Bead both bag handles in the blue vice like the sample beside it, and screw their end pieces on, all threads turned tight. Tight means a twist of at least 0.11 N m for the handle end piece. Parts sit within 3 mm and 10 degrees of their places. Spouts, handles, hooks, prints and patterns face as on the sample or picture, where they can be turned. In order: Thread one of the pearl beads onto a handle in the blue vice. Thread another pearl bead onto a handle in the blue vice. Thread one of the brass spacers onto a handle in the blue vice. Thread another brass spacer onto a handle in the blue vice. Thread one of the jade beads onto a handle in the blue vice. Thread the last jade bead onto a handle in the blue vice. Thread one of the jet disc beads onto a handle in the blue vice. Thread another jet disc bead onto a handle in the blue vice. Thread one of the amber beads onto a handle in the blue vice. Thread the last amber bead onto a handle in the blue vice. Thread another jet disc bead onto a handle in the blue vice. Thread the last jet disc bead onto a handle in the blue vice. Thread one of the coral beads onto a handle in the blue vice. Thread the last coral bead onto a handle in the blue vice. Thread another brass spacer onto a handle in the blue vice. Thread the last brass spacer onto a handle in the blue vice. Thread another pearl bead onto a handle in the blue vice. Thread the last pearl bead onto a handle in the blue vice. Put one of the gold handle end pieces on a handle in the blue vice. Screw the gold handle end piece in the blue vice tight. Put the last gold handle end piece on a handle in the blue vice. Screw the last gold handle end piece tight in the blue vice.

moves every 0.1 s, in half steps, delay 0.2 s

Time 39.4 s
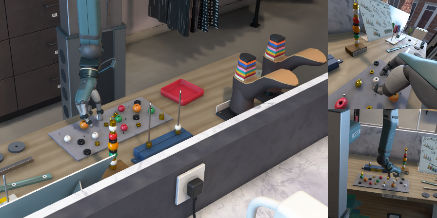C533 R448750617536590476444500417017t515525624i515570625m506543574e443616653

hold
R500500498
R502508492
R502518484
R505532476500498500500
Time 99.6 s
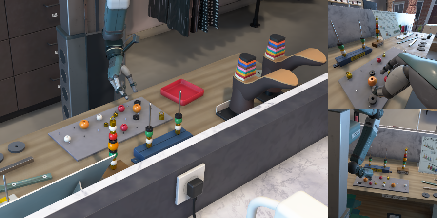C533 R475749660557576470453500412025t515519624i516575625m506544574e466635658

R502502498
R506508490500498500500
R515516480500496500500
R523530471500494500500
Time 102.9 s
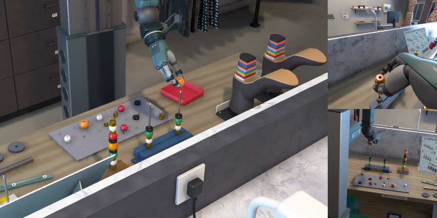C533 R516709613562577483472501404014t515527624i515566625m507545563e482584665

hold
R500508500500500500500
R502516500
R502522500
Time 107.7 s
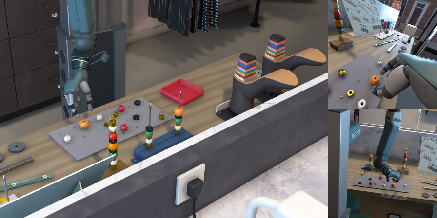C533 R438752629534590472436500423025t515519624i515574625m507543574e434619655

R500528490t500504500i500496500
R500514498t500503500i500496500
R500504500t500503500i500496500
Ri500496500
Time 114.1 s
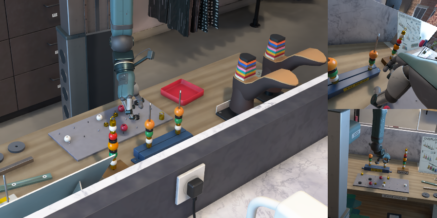C533 R484741618537592490476499403028t516517608i516578609m506543574e467606655

R491530604504486510500t500503499i501497499m500500498
R491530604502484510500t500501500i500496500m500500501
R491530604502484510500t500502500m500500501
R491530602502486508500t500498500i500499500
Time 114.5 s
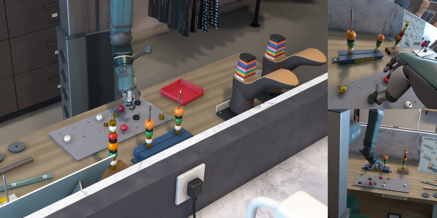C533 R481747640530595495487499401021t517522606i517573607m506543573e470612656

R489526594502488506500t500502499i500497499m500500499
R490522582502490506500t500501500i500499500m500501500
R492516560502492504500t500502500i500497500m500500499
R495512536i500501500m500500501
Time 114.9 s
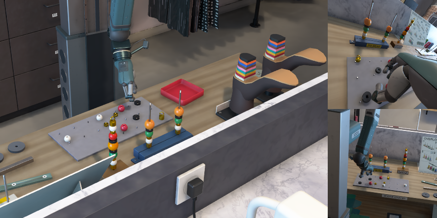C533 R479752658526597498495499400019t517523606i517570607m506543574e472619657

R500506516i500501500
hold
hold
hold
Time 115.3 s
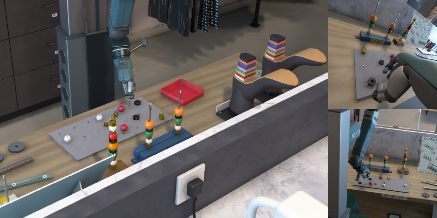C533 R478754665525597499498500400018t517524606i517570607m506543575e473625658

R506508500500498500500
R512520500500496500500
R518534500500494500500
R520544501500492500500
R514538500
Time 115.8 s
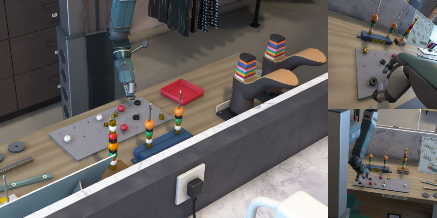C533 R479757665525597500500500400018t517524606i517570607m506543575e475628659

R506526500t501505500i500495500
R502514500
R500506500i501495500
Ri500495500
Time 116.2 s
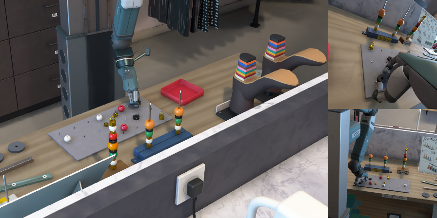C533 R482764665525597501503500400014t517526606i517567607m506543575e476633661

Rt500500501i500498500
Rt500499499i500499499m500500499
Rt500501499i500498498m500500497
R500498500t500503498i501497498
R500488500t500503499m500500497
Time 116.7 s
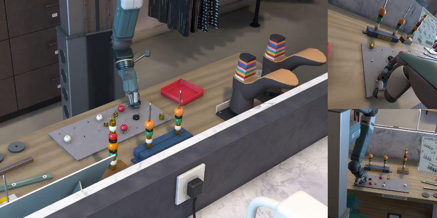C533 R482765665525597501503500400011t517527606i518564607m506543574e476633661

R502472496t500504499i501495499m500500497
R508448486500498500500m500500497
R517428472m500500497
R527416459500496500500m500500497
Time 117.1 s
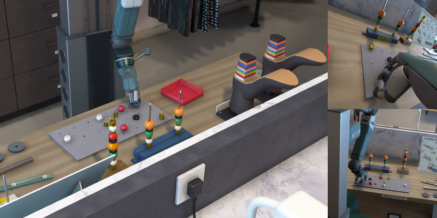C533 R482761665525597501503500400010t517529606i518564608m506544570e477627660

R535414447500494500500
R542416437500494500500m500500497
R544420433
R546424431500496500500m500500497
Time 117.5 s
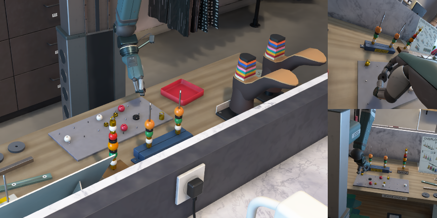C533 R488743655524597501506500400010t517529606i518564608m506544567e480606659

R548426429500496500500
R550430425500496500500
R552436421500496500500m500501499
R554444417500496500500
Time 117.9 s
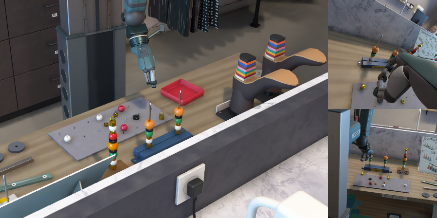C533 R498727640525597502509500400010t518530606i518564608m506544563e481587663

R556452418500496500500
R554466419500496500500
R548480425
R536494445i501493497
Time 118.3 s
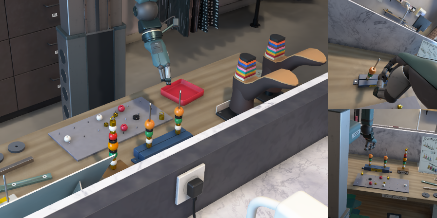C533 R510715623524597503512500401010t518530606i518564608m506545563e482579667

R521502467
R508502484
R502500496498500500500i501494497
Rt500501499i500496498
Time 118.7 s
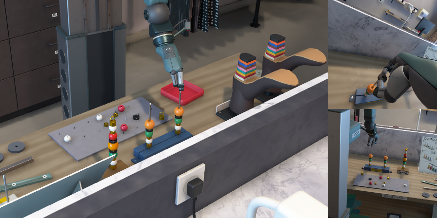C533 R517714613525597504513501401010t518529606i518564608m506545563e483581666

Rm500500502
R500502500500500500500m500500503
R500506500
R500512502m500500502
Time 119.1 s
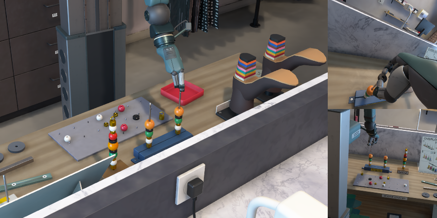C533 R517714613525597503513500401010t518529606i518564608m506545564e483582666

R500518502
R500522500
R500530500
R500540500
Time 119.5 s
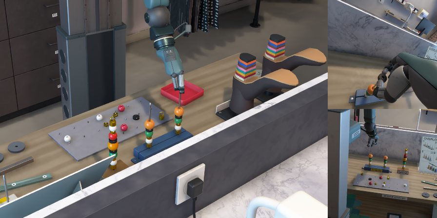C533 R517717613525597503513500401010t518529606i518564608m506545566e484585665

R500554500
R500564500
R500552500
R498532500t499500500i501497499
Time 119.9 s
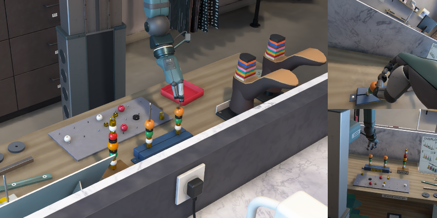C533 R517727613525597504513500401010t518529606i518564608m506545566e485595663

R498514500t499500500i500499500
R498506500t500499500i500501500
R500502500t500497500i499503500
Rt500495500i499505500
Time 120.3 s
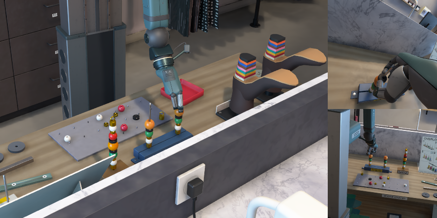C533 R517733613525597503513500401011t517529606i518564608m506545566e485599662

Rt499493501i499507500m500499504
Rt499496500i499505499m500499505
Rm500500505
R494500498m500500504
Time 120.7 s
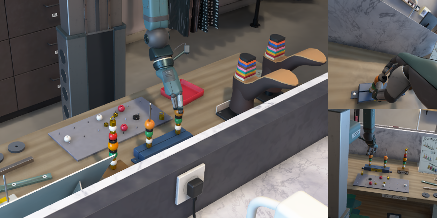C533 R517734613525597503513500401020t517522607i517571608m506544569e485599662

R484500498500502500500i500499500m500500503
R470502501500504500500t500502500
R458508509500504502500t500504499i500496499m500500498
R447518525500502504500t500501500i500499500m500500501
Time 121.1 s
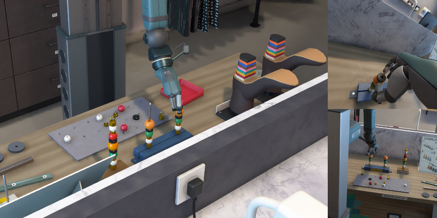C533 R515734612525597503512500401021t517522606i517572607m506544574e484599662

R439530542498498508500t500499500m500500501
R434540558498494512500
R434546564498490514500i500501500
R434546564498490514500
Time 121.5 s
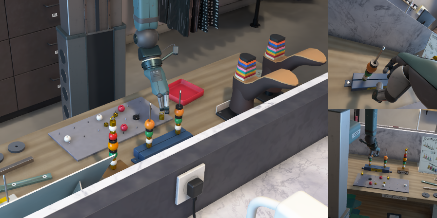C533 R503738619520598502512499401019t517523606i517570607m506544574e479602659

R434546566500490514500
R438544562500492514500
R442540554500496510500
R453530543500500508500
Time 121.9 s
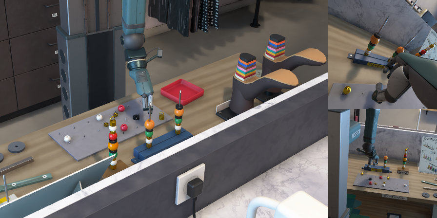C533 R491747631511599501518499402020t517523606i517571607m506544574e476607658

R467520529
R482510514
R492504506
hold
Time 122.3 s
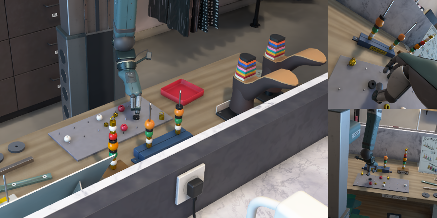C533 R480754641505600501520500402020t517523606i517571607m506544574e471614656

hold
hold
R502510500
R506520500500498500500
R508534500
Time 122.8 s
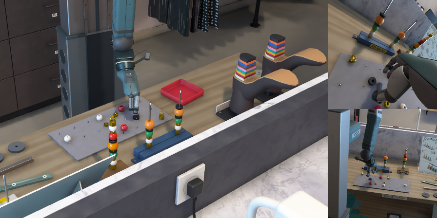C533 R479754641505600501520500402020t517523606i517571607m506544574e471615656

R508544502500496500500
R506538500
R504524500t501505500i501495500
R500512500
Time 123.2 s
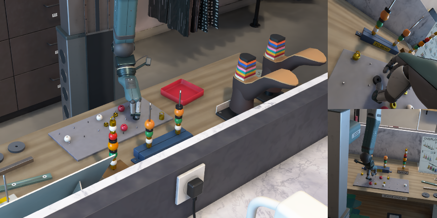C533 R481762641505600501522500402020t517523606i517571607m506544574e472623657

R500506500i500495500
Rt500502500i500496500
R500500500i500496500
Rt500502500i500495500
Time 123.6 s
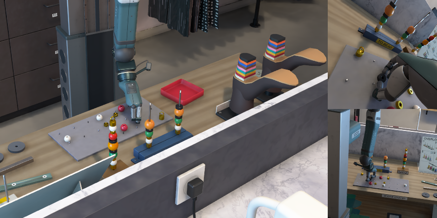C533 R481765641505600501522500402012t517527606i517566607m506544574e472625657

Rt500499500i500499500
R500498500t500501499i500499499m500500499
R500490500t501504498i501497498m500500497
R500476500i501496498
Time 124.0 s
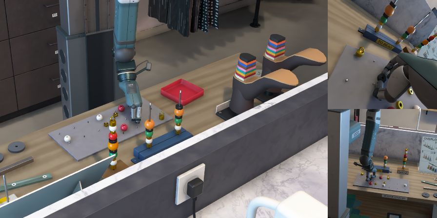C533 R481765641505600501522500402011t517527607i518563608m506544574e472625657

R500452498t501505498i501494498m500500497
R502430492500500500500m500500497
R505416476t500505499m500500497
R509412462m500500497
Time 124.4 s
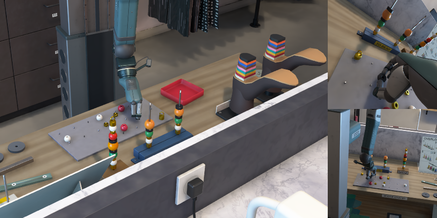C533 R481757641505600501522500402009t518529606i518563607m506544570e472615656

R513412448m500500497
R516416440
R516420434m500500497
R516426430
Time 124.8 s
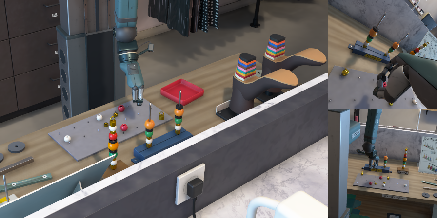C533 R483741634505600501522500402009t518530607i518563608m506544567e472600657

R518432422500502500500
R520438419m500501498
R522444415
R522452413
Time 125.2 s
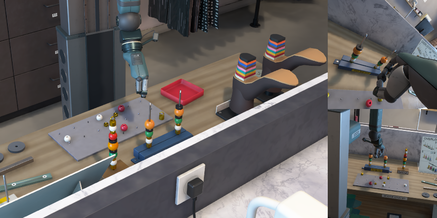C533 R487723617505600501521500402009t518530607i518563608m506544564e470583661

R520466417
R516480424
R511494446
R509502466
